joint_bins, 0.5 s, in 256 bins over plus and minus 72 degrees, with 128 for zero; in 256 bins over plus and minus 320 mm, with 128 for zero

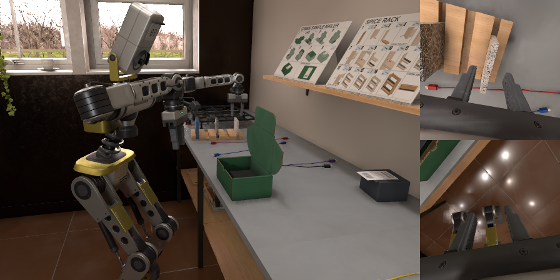R joints 111 55 -92 127 103 -93 72, 349 -185 191, 10 1 -99, 1 -100 0, 45. L joints 100 80 -93 57 88 -97 -91, 379 640 136, 0 0 -100, 93 36 0, 44. Torso joints 348. Base. Camera 750 -1154 511, -27 92 -28, 96 29 1

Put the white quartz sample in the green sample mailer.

128 128 128 128 128 128 128 105 117 129 126 129 133 140 128 102 128 128 128 128
